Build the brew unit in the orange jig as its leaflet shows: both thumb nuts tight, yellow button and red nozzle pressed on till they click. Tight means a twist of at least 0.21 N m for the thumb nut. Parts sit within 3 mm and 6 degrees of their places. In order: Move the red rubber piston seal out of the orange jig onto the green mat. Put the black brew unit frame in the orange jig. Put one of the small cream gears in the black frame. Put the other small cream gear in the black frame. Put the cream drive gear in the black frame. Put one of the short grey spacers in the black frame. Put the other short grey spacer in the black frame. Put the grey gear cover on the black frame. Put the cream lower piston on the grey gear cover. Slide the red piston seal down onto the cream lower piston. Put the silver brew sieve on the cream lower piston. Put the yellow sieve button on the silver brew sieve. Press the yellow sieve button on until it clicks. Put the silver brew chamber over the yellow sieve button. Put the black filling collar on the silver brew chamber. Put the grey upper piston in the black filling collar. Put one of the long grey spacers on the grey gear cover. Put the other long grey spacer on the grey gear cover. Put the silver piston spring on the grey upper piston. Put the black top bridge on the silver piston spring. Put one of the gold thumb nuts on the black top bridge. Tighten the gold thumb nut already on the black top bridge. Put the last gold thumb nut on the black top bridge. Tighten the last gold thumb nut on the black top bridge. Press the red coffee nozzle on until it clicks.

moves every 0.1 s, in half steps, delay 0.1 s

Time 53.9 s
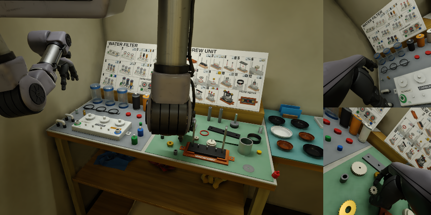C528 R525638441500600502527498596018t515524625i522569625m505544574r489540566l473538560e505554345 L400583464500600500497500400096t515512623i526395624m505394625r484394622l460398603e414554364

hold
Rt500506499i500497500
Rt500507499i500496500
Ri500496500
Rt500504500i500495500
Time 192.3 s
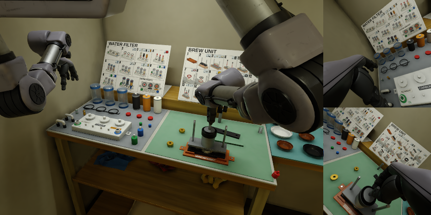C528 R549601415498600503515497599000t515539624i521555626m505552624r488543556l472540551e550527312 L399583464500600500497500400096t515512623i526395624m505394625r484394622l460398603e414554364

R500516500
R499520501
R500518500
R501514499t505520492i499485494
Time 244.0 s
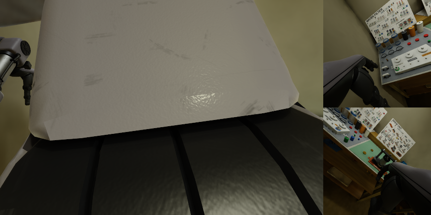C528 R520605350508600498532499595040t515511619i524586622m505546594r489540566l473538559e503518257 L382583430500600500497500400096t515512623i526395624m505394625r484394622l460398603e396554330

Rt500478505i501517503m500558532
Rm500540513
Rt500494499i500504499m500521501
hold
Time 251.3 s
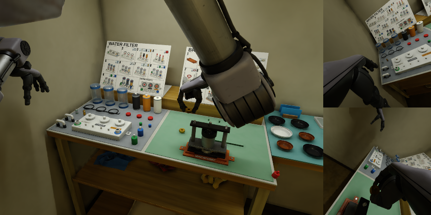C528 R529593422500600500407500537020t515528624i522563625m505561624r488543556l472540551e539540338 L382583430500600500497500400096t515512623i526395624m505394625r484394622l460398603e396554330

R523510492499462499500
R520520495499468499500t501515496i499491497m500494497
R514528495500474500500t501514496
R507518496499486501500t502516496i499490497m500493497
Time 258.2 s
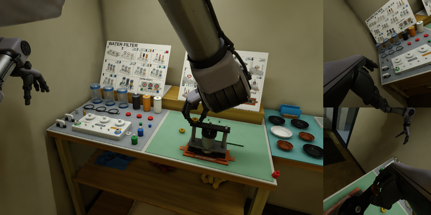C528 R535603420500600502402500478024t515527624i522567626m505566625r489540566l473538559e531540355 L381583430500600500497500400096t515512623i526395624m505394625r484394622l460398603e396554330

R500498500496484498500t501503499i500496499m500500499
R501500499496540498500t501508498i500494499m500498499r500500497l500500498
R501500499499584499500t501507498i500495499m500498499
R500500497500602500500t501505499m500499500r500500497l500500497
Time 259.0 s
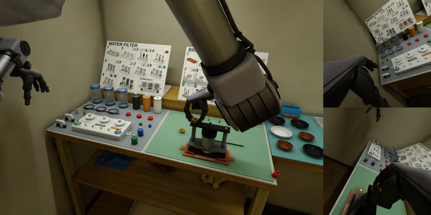C528 R535603420500600498430502571021t515529624i522565625m505565624r489540560l473538555e539541327 L381583430500600500497500400096t515512623i526395624m505394625r484394622l460398603e396554330

R499500501503604500500t502511497l500501498
R499498501503606500500r500501498l500501498
R499498501503604497500i499492498m500496499r500501498l500501498
R499498501503606497500
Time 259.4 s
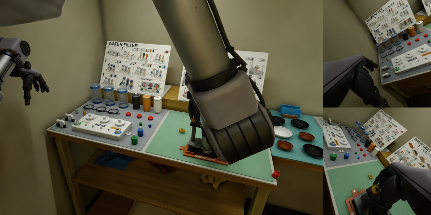C528 R535603420499600499500501600021t515530623i522565625m505565624r488542557l473539552e525548316 L381583430500600500497500400096t515512623i526395624m505394625r484394622l460398603e396554330

R497498503501606499500r500501499l500501499
R498500504500606497500
R500500503500606497500
R500498503500604497500
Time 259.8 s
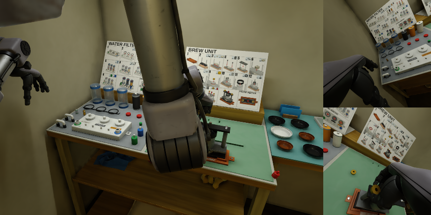C528 R534603420499600500572501570020t514529623i522565625m505565624r488543556l472540551e503555322 L381583430500600500497500400096t515512623i526395624m505394625r484394622l460398603e396554330

R500498503499604499500
R500500503499604499500
R500498503499598499500
R500498503499564499500
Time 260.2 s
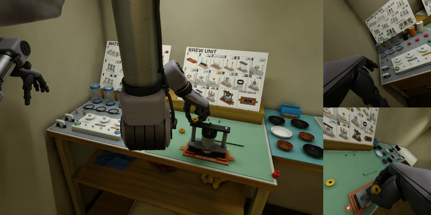C528 R534603420499600500600501501020t514529623i522564625m505565624r488543556l472540551e493555339 L381583430500600500497500400096t515512623i526395624m505394625r484394622l460398603e396554330

hold
R500498500499504499500
hold
hold
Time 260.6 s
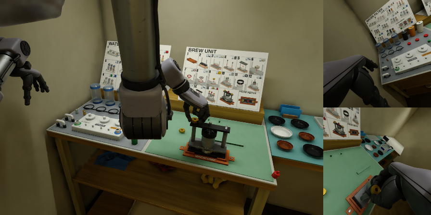C528 R534603420500600500600500491020t514529623i522564625m505565624r488543556l472540551e493555342 L381583430500600500497500400096t515512623i526395624m505394625r484394622l460398603e396554330

hold
Rt502509498i500495499
R500500500500494500500t501503500i500498500m500499500
R500500500500458500500t500499500i500501500m500501500
R500500500500418500500
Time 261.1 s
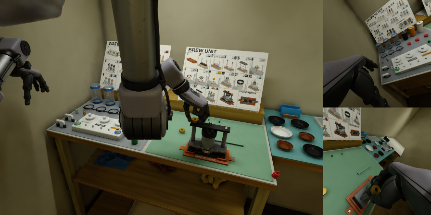C528 R534603421500600500600500505022t514528624i522565625m505566625r488543556l472540551e493555339 L381583430500600500497500400096t515512623i526395624m505394625r484394622l460398603e396554330

R500500497500398500500t500499500i500501500m500501500
R500500497500396500500i500502500m500501500
R500500497501396501500t500499500i500502500m500502500
R500500497501394501500
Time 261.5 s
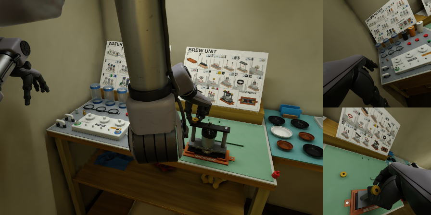C528 R534603420500600499568501573026t514527624i522567625m505567624r488543556l472540551e503555322 L381583430500600500497500400096t515512623i526395624m505394625r484394622l460398603e396554330

R503498497501394501500
R501498499501394501500
R501498499501394501500t500499500i500502500r500499504l500499503
R501500499500394503500m500501501r500498506l500499504
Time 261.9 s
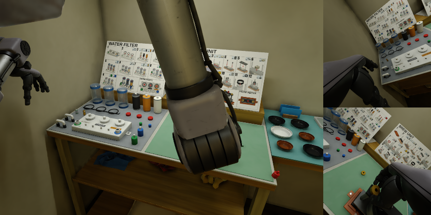C528 R534603420501600499497501600027t514526624i522568625m505568624r488542557l472539552e525548316 L381583430500600500497500400096t515512623i526395624m505394625r484394622l460398603e396554330

R503498500500394503500t501498500r500498507l500499505
R503498500500396503500r500499505l500499504
R500498500498396504500m500501500r500499504l500499504
R500498500498396504500
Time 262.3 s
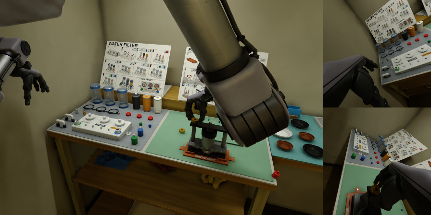C528 R535603420502600500427501569030t515524624i523570625m505569625r489540565l473538558e539541327 L382583430500600500497500400096t515512623i526395624m505394625r484394622l460398603e396554330

R501496501500392503500r500500501
R501498501499396501500t500501500i500498500m500498500
R499500501497394503500t500504500i500495500m500495500
R499498501496404501500m500495500
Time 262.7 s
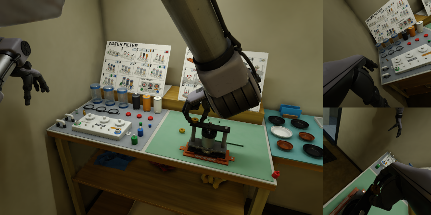C528 R535603420500600501400500496028t515525624i522568626m505568625r489540566l473537559e534541350 L382583430500600500497500400096t515512623i526395624m505394625r484394622l460398603e396554330

R499496501497436500500i500499500
R500498500497484500500t500499500i500498499m500499499
R502500496497540500500t500503499i500496499m500498499r500500499l500500499
R500500497499582499500t500508498i499494498m500496498r500500497l500500497
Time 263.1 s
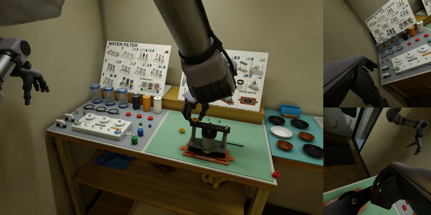C528 R535603420500600500402500482023t515528624i522566625m505565625r489540566l473538559e531540355 L381583430500600500497500400096t515512623i526395624m505394625r484394622l460398603e396554330

R500500497500602500500t501509498i499494499
R501500499501606501500t502510498i499494499m500495499r500500497l500500497
R500500497501606501500t502511497i499493498m500494498r500500497
R499500499501606501500l500500498
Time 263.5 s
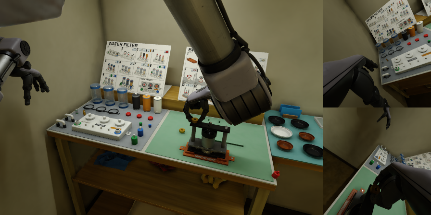C528 R535603420501600499417501556021t515529624i522565625m505564625r489540561l473538555e540540332 L382583430500600500497500400096t515512623i526395624m505394625r484394622l460398603e396554330

R497500500503604500500r500500497l500500498
R497500500503606500500m500495498l500501498
R497500500503606500500r500501497l500501498
R497500500501606499500
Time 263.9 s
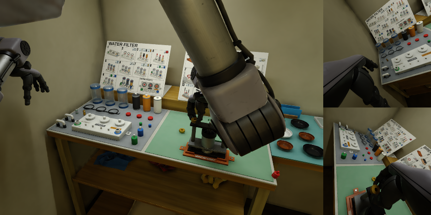C528 R535603420500600499481501598021t515529623i522565625m505564624r488540558l473538553e531545317 L382583430500600500497500400096t515512623i526395624m505394625r484394622l460398603e396554330

R499500501501606499500
R497500503501608499500r500501499l500501499
R497500503500606497500
R497500503500608497500
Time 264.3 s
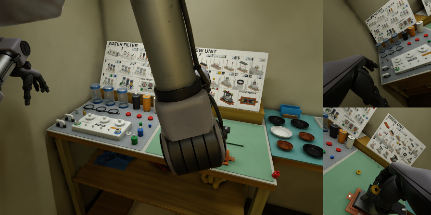C528 R534603420499600499556501583021t515529623i522565625m505564624r488542556l472539552e508554319 L382583430500600500497500400096t515512623i526395624m505394625r484394622l460398603e396554330

R500500503500606497500i500494499r500501499l500501499
R500500503500606497500
R500500503499606499500
R500500503499598499500
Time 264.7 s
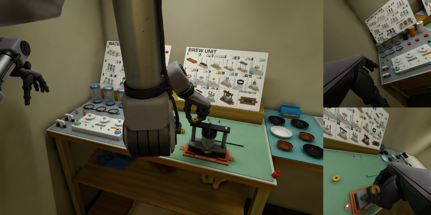C528 R534603420499600500598501518021t514528623i522564625m505564624r488543556l472540551e494556335 L381583430500600500497500400096t515512623i526395624m505394625r484394622l460398603e396554330

R500498503499560499500
R499498501499524499500
Rt503509498i500496499m500496499
Rt503507499i500497499m500497499
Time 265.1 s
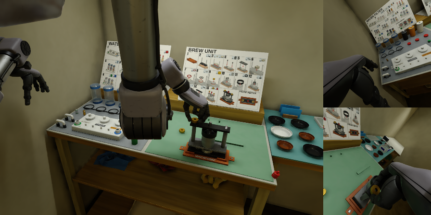C528 R534603420500600500600500491021t514528623i522564625m505564625r488543556l472540551e493555342 L381583430500600500497500400096t515512623i526395624m505394625r484394622l460398603e396554330

R500500503
hold
hold
Rt500503499i500498499m500498499
R500500500500494500500t499500500i500499500m500499500
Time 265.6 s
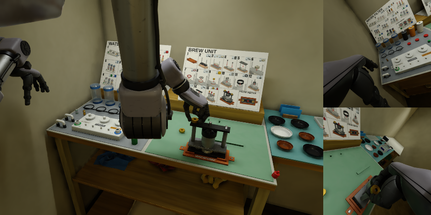C528 R534603420500600500600500491021t516528624i522565625m505564625r488543556l472540551e493555342 L382583430500600500497500400096t515512623i526395624m505394625r484394622l460398603e396554330

R500500500500458500500t500499500i500501500m500501500
R500500500500418500500t500499500
R500500497500400500500t500499500i500502500m500501500
R500500497501396501500t500499500i500502500m500501500
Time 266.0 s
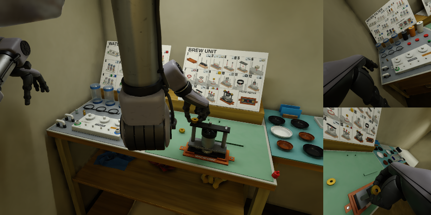C528 R534603420500600499591500541025t516527624i522566625m505566625r488543556l472540551e496556330 L381583430500600500497500400096t515512623i526395624m505394625r484394622l460398603e396554330

R499500499501394501500t500498500i500502500m500503500
R501498499501396501500i500503500m500503500r500499502l500499502
R501498499501394501500r500499505l500499504
R501498499501394501500r500499506l500499504
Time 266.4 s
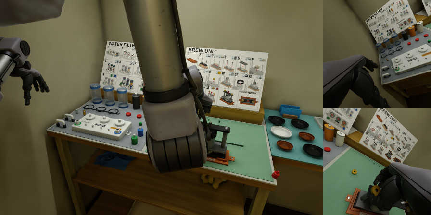C528 R534603420501600499535501594029t515525624i522569625m505569625r488542558l472539553e514552317 L381583430500600500497500400096t515512623i526395624m505394625r484394622l460398603e396554330

R501500499501396501500t500499500m500501500r500499506l500499505
R501500499500396503500r500499505l500499504
R504498499500396503500r500499504l500499503
R503498500500396503500l500499502
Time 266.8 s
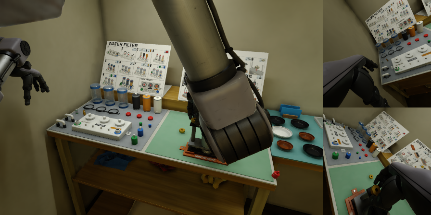C528 R535603420502600499459501591031t515524624i523570625m505570625r489540565l473538558e535543320 L382583430500600500497500400096t515512623i526395624m505394625r484394622l460398603e396554330

R503496500500394503500
R501496501500392503500
R501498501498394504500
R501498501497394503500i500499500m500499500
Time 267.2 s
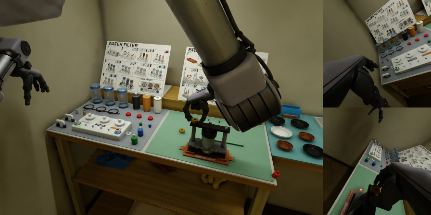C528 R535603420501600501406501535031t515524624i523570625m505570625r489540566l473537559e538540338 L382583430500600500497500400096t515512623i526395624m505394625r484394622l460398603e396554330

R499498501499394501500t500504500i500496500m500496500
R499498501497404500500m500496500
R499498501497438500500i500496500m500496500
R500498500497482500500t500499500i500499500m500501500
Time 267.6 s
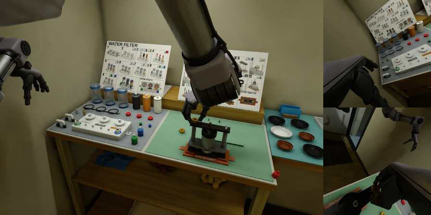C528 R535603421500600501404500471024t515528624i522567625m505566625r489540566l473537559e529540357 L381583430500600500497500400096t515512623i526395624m505394625r484394622l460398603e396554330

R502500496497538500500t500503499i500497499m500499499r500500499l500500499
R501500499499582499500t500509498i500495499m500496499r500500497l500500498
R500500497500600500500t501512497i499494498m500494498l500500497
R499500499501606501500i499493498r500500497
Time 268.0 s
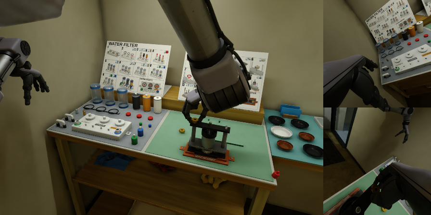C528 R535603420501600500402501519020t515530623i522566625m505564625r489540563l473537557e536541343 L382583430500600500497500400096t515512623i526395624m505394625r484394622l460398603e396554330

R499500499501606501500t502511497i499492498m500495498r500500497l500500498
R499500499501606501500l500500498
R497500500501604501500r500500497l500500498
R497500500503604500500l500501498
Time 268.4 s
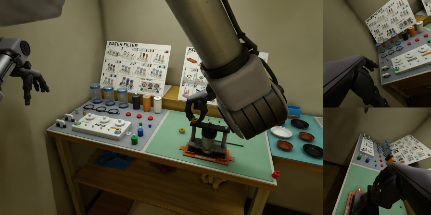C528 R535603420500600498444501583020t515530623i522565625m505564624r489540560l473537555e538541323 L382583430500600500497500400096t515512623i526395624m505394625r484394622l460398603e396554330

R497500500503606500500r500501497l500501498
R496498501503606500500
R497500503501608499500r500501498l500501498
R497500503500606497500
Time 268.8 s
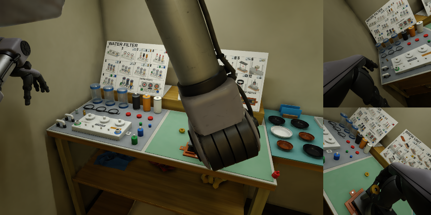C528 R535603420499600499520501598020t515530623i522565625m505563624r488541557l473539552e520550316 L382583430500600500497500400096t515512623i526395624m505394625r484394622l460398603e396554330

R497500503500606497500
R497500503500606497500t503512497m500496499r500502499l500501499
R498500504500606497500
R498500504500604497500
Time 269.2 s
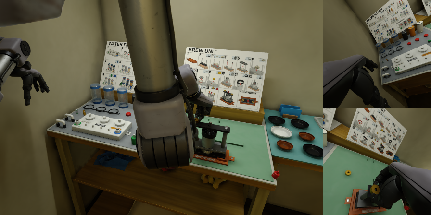C528 R534603420499600500584501555020t515529624i522565625m505563624r488543556l472540551e499555326 L381583430500600500497500400096t515512623i526395624m505394625r484394622l460398603e396554330

R498500504500606497500
R500500503499600499500
R500498503499560499500
R500498503499522499500
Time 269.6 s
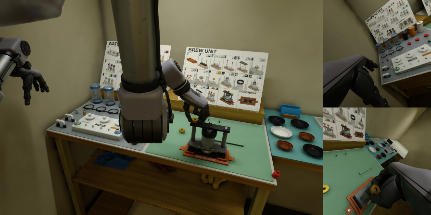C528 R534603420500600500600500493020t515530624i522565625m505563624r488543556l472540551e493555341 L382583430500600500497500400096t515512623i526395624m505394625r484394622l460398603e396554330

R500500500t502510498i499494499m500497499
Rt502508498i500495499
Rt502507498m500498499
hold
Rt502506499i500496499
R501500501t502507499
Rt502508498
hold
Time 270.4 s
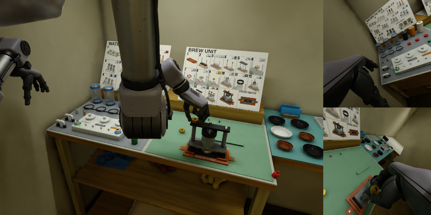C528 R534603420500600500600500491020t515529624i522565625m505564624r488543556l472540551e493555342 L381583430500600500497500400096t515512623i526395624m505394625r484394622l460398603e396554330

hold
Rt501504500i500498500m500499500
R501500501500492500500t500500501i500499500m500499500
R500502500500456500500t500499500i500501500m500501500
R500502500500418500500
R500500497500400500500t500499500i500501500m500501500
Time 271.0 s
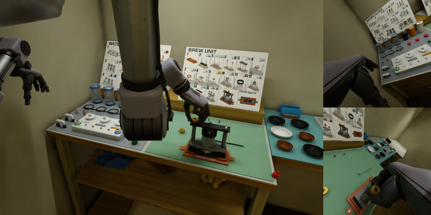C528 R534603421500600500599500513023t515527624i522566626m505565625r488543556l472540551e494556334 L382583430500600500497500400096t515512623i526395624m505394625r484394622l460398603e396554330

R500498500501396501500t500499500i500502500m500501500
R500498500501396501500t500498500i500503500m500503500
R500500497503394500500t500498499
R503500497501396501500
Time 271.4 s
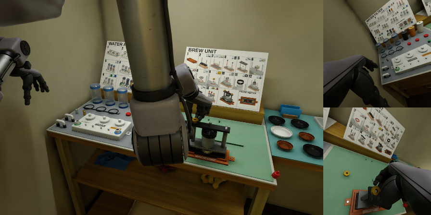C528 R534603420500600499561501579028t515525624i522569626m505567625r488543556l472540551e508554319 L381583430500600500497500400096t515512623i526395624m505394625r484394622l460398603e396554330

R501498499501396501500i500501500m500501500r500498503l500499503
R503496500501394501500m500501500r500499505l500499504
R501498499500396503500t500500501r500499505l500499504
R503498500500396503500r500499506l500499505
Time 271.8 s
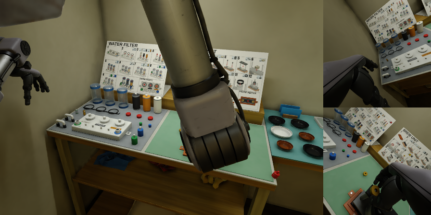C528 R535603420501600500487501599030t515524624i523570626m505569625r488542559l473539554e530545317 L381583430500600500497500400096t515512623i526395624m505394625r484394622l460398603e396554330

R503498500500394503500m500501501
R501498501500394503500r500499504l500499503
R501498501498396504500m500501500r500499502
R501498501497394503500l500500501
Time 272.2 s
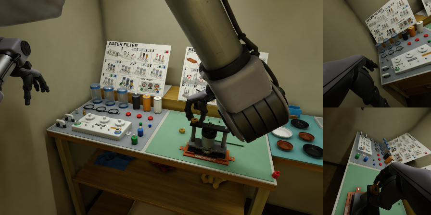C528 R535603420502600500420501560031t515524625i523570626m505570626r489541565l473538559e539540332 L382583430500600500497500400096t515512623i526395624m505394625r484394622l460398603e396554330

R500496503499394501500t500502500i500497500m500497500
R499498501499396501500t500505500i499494500m500495500
R499498501496404501500m500495500
R499496501496440501500t500503499i500498499m500500499
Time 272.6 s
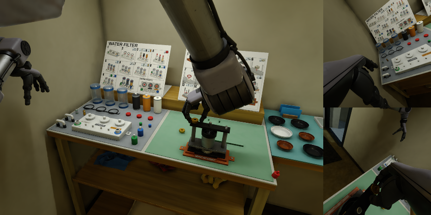C528 R535603420500600502401500486025t515527625i522568626m505566625r489540566l473538559e531540356 L381583430500600500497500400096t515512623i526395624m505394625r484394622l460398603e396554330

R501496499497486500500t500505498i500496498m500499499r500500498l500500498
R502500496499540499500t500508498i500495498m500498499r500500497
R501500499499582499500t501510497i499493498m500496498r500500497l500500497
R500500497499600501500m500497499r500500497
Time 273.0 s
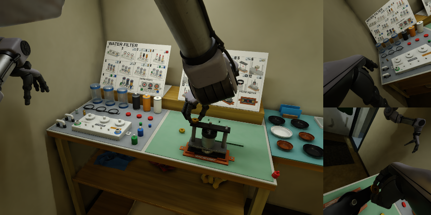C528 R535603420501600500400501491020t514530623i522567625m505564624r489540563l473538557e534541349 L381583430500600500497500400096t515512623i526395624m505394625r484394622l460398603e396554330

R499500499501604501500t503510497i499491498m500496499r500500497l500500498
R499500499501606501500r500500497l500500498
R496500498501606501500r500501497l500500498
R496500498501606501500t503511497r500501497l500501498
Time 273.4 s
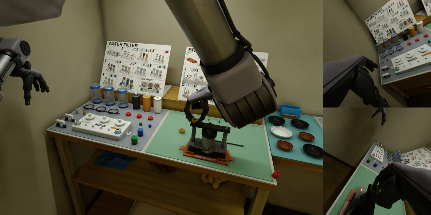C528 R535603420501600499423501564019t514531623i522566625m505563624r489540560l473538555e539540327 L382583430500600500497500400096t515512623i526395624m505394625r484394622l460398603e396554330

R496500501503606500500l500501498
R496500501503604500500
R494500503503604500500r500501499l500501498
R494500503501606499500
